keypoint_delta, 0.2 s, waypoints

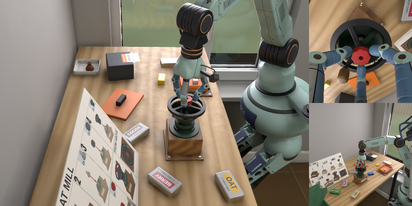R 115 595 838, 0 100 0, -98 0 -20, 35, tips 0 -25 146, 23 13 147, -22 15 146. Base. Camera 792, 2 59 81, 100 -3 0

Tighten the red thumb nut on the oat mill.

R500498499493500528509500475t500500500i500500500m500500500 B500500500
